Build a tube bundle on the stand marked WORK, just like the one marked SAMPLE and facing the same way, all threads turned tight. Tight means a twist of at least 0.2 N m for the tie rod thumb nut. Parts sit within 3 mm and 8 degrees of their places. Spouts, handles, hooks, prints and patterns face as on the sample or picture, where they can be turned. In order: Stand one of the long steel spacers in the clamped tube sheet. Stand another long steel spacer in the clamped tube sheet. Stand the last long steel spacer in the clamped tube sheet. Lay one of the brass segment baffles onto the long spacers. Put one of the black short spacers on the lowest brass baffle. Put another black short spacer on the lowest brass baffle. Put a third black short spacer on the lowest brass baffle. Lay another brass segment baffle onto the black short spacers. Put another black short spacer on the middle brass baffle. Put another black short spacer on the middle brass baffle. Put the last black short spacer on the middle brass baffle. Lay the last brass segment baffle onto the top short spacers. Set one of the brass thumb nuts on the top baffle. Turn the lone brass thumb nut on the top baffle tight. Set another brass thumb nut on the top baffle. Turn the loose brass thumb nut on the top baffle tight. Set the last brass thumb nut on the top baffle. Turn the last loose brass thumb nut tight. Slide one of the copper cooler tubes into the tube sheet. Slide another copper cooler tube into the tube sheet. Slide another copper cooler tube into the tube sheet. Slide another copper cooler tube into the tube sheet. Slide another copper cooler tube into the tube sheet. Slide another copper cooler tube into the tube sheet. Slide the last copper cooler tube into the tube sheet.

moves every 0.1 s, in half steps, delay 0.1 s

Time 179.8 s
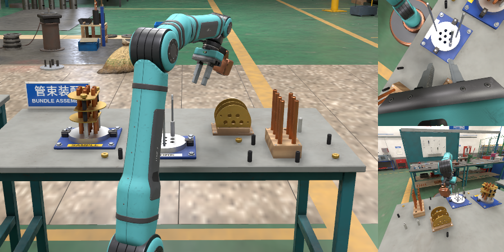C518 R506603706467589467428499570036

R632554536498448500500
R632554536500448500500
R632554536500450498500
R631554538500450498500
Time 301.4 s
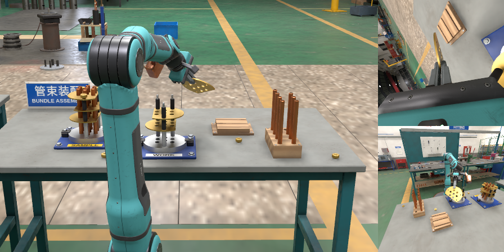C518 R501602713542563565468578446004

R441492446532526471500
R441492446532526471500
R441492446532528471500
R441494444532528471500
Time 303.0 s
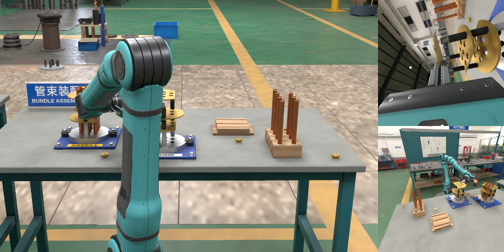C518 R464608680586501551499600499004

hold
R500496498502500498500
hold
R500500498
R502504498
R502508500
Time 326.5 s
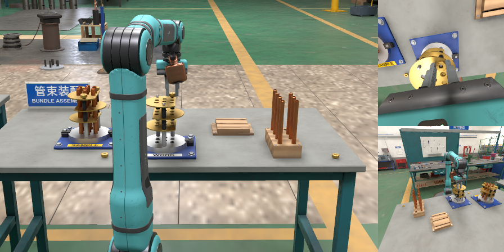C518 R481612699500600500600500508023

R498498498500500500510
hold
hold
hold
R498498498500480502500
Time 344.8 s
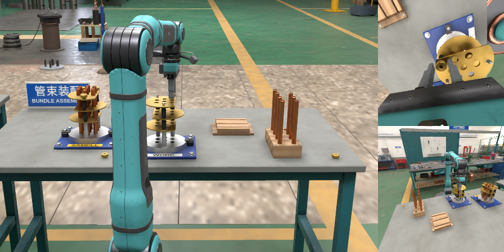C518 R481613699500600500491500400030

R498498498500500500500
R498498498500520500500
R498498498500564500500
R498498498500606500500
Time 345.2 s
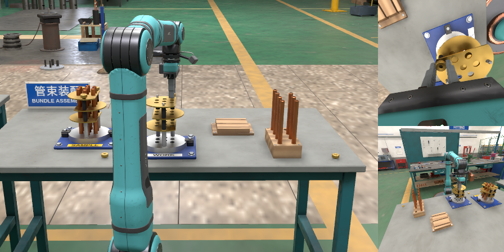C518 R481613699500600500489500401024

R498498498500632500500
R498498498500642500500
R498498498500646500500
R498498498500648500500
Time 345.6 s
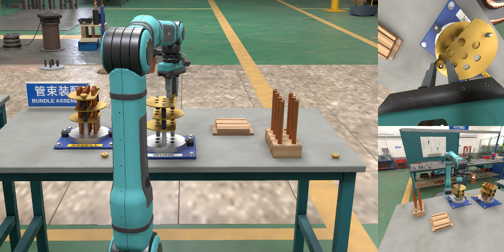C518 R481613699500600500433500426024

R498498498500648500500
R498498498500648500500
R498498498500648500500
R498498498500650500500
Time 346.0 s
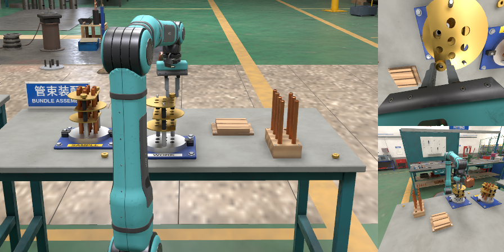C518 R481613699500600500400500498024

R498498498500650500500
R498498498500650500500
R498498498500648498500
R498498498500632498500
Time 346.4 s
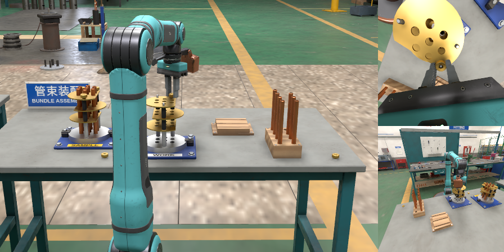C518 R481613699500600500423500564024

R498498498500602500500
R498498498500572500500
R498498498500552500500
R498498498500542500500
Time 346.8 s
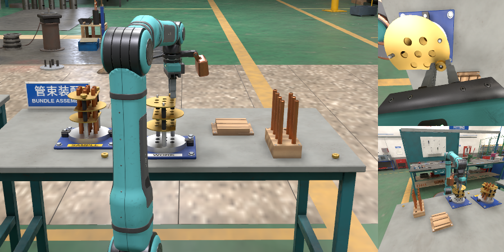C518 R481613699500600500485500599024

R498498498500538500500
R498498498500538500500
R498498498500538500500
R498498498500536500500
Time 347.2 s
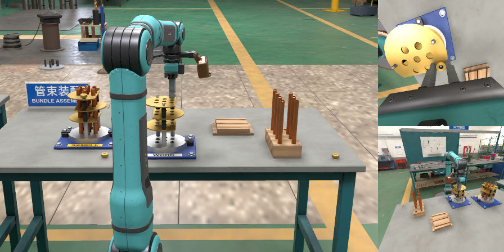C518 R481613699500600500508500600024

R498498498500528500500
R498498498500522500500
R498498498500516500500
R498498498500514500500
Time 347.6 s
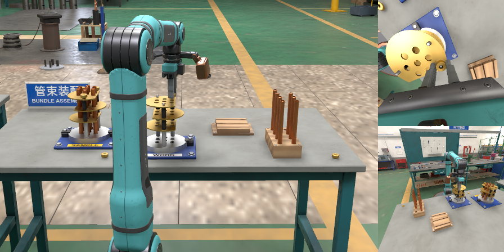C518 R481613699500600500524500597024

R498498498500496500500
hold
hold
hold
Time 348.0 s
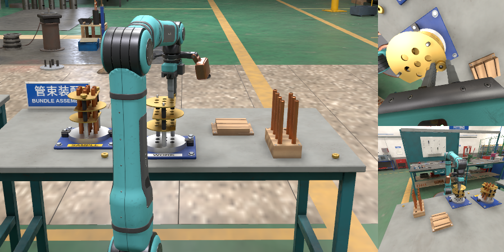C518 R481613699500600500526500596024

hold
R500498498500506500500
R500498498500512500500
R500498498500518500500
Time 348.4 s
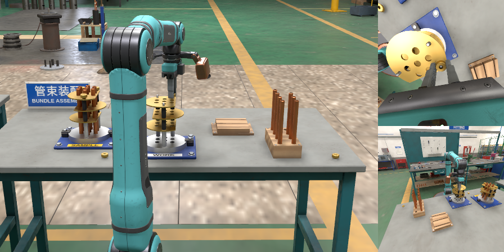C518 R481613699500600500524500597024

R500498498500520500500
R500498498500520500500
R500498498500518500510
hold
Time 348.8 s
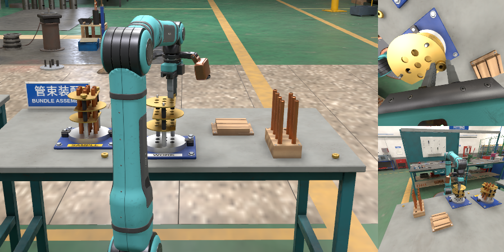C518 R481613699500600500533500594024

hold
hold
hold
hold
hold
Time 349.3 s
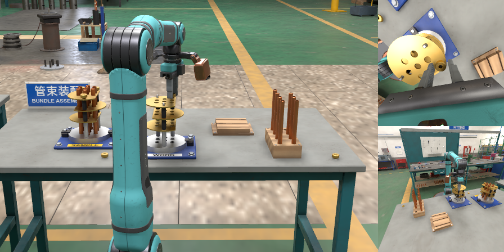C518 R481613699500600500537500593034

hold
R497496495
hold
hold
R498498498
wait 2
R496478497
R489458494500498500510
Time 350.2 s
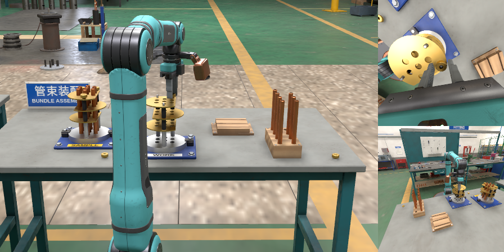C518 R481613699500600500537500593034

R462436483500492500500
R434426472500484500500
R410436461502472500500
R398454455502462500500
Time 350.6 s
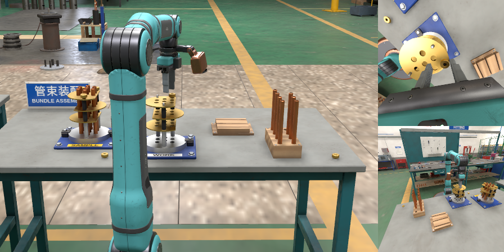C518 R477606697500600499534501594044

R395478450500454500500
R399496451500452500500
R403512452500450500500
R407524451500450502500
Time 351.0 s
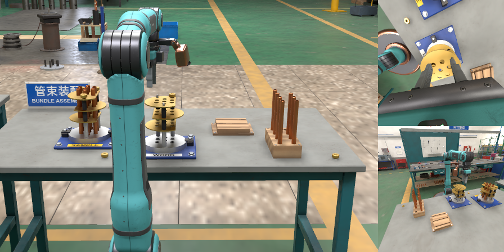C518 R461601690501600500512500599044

R411534451500450502500
R414542450500450502500
R418548450500450502500
R422554449500450502500
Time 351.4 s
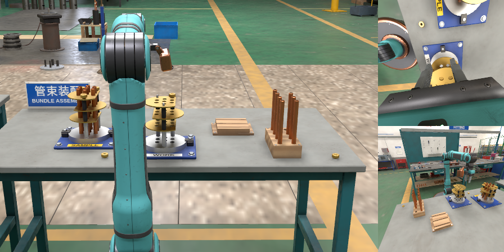C518 R448605684500600500488500599044

R428560450500450500500
R432566451500450500500
R438570452502450500500
R442576453502450502500
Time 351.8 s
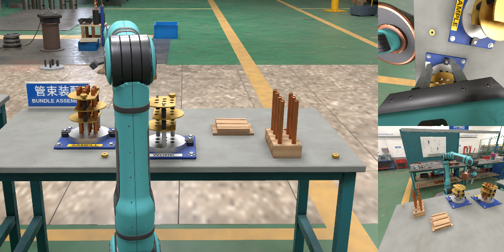C518 R434615676501600500458501591044

R447582454500450502500
R453590457500452502500
R460602460500456502500
R468612464500464502500
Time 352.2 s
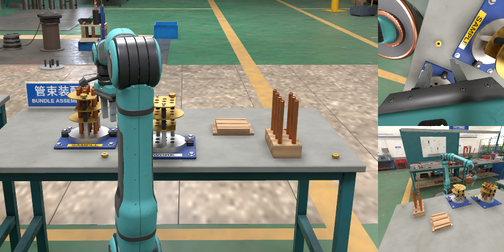C518 R425628669500600500435500576044

R478602474500476500500
R489582484500486500500
R496550491
hold
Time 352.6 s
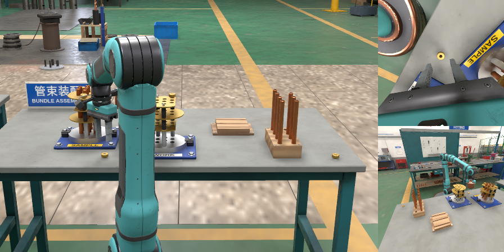C518 R421644664500600500423500564044

R500508498
hold
hold
hold
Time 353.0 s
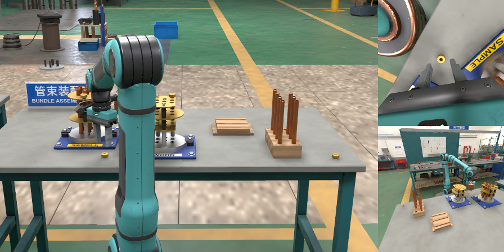C518 R421648664500600500423500563044

hold
hold
hold
R502498500
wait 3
R502514498
R502532498
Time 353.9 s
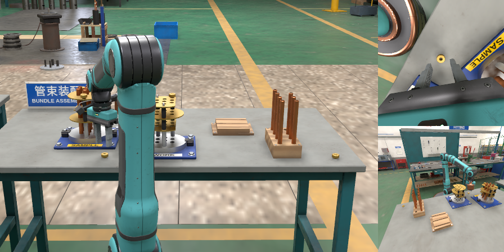C518 R421648664500600500423500564044

R502548498
R500556498
R500548498
R500536498
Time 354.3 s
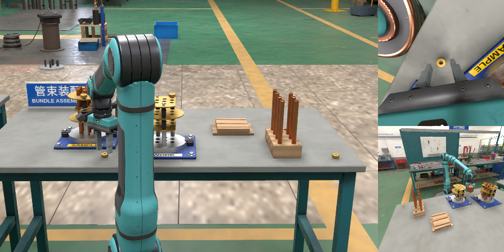C518 R421655664500600500423500564044

hold
hold
hold
R500500498502500500460
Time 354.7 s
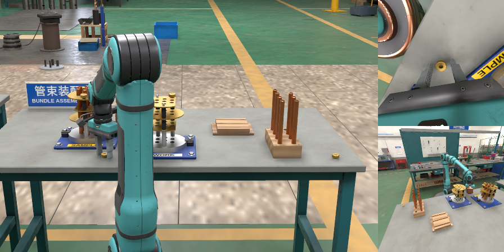C518 R421659664500600500423500564044

R500500498500500500460
R500498498500500500468
hold
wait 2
R502478500
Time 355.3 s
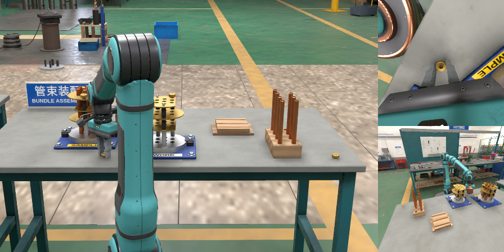C518 R421659664500600500423500564025

R504454503500498500500
R508418512500490500500
R514392523500480500500
R526378537500468500500
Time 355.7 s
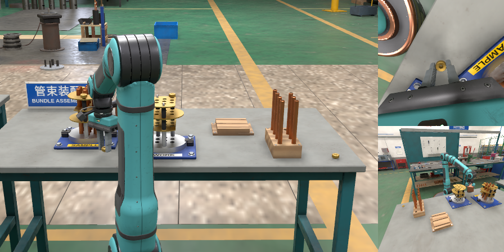C518 R422654665500600500422500562025

R536374547500460500500
R547378555500454500500
R556384559500450500500
R566390561500450500500
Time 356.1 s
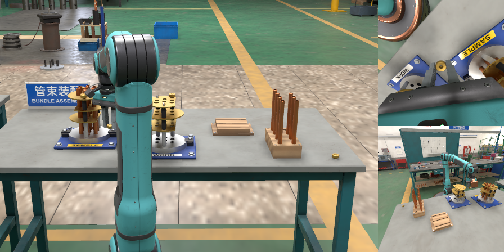C518 R427632673500600500410500543025

R574398562500450500500
R582404564500450500500
R590412565500450500500
R598422565500450500500
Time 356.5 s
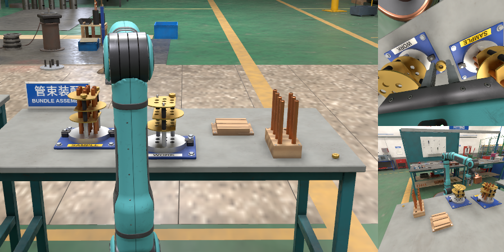C518 R439616683499600499401499516025

R606432564502450500500
R612450563500456498500
R616468558500464498500
R597492546500476498500
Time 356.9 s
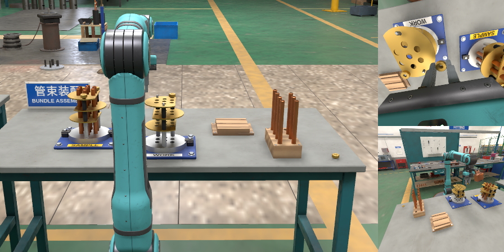C518 R456606693499600499400499490025

R572510529
R542516516
hold
hold
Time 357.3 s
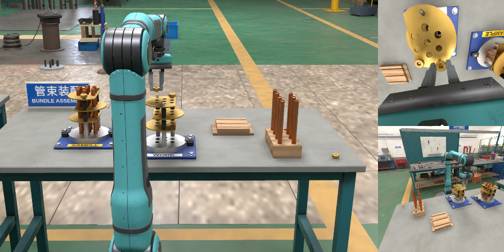C518 R466607699500600499402499483025

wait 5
R499496496
hold
hold
R498502498
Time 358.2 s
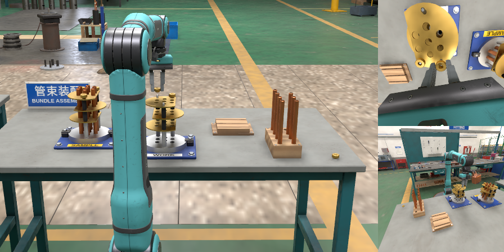C518 R467608699500600499402500482025

R498508498
R498514498
R498516498502498500500
R498516498
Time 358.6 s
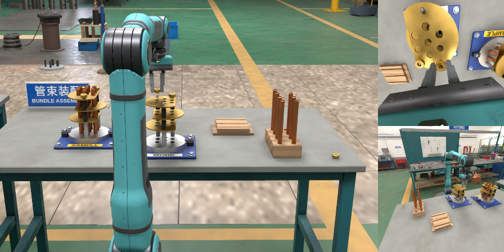C518 R467609699500600499402500483025

R498514498504500501500
hold
hold
hold
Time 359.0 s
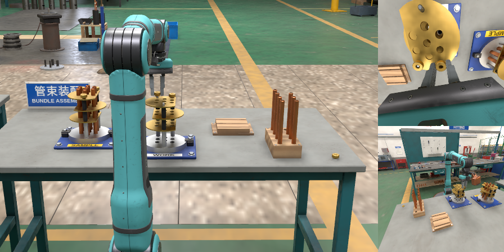C518 R467612699499600501402500482025

hold
R498498498500544500500
R498500498500588500500
R499500496500622500500
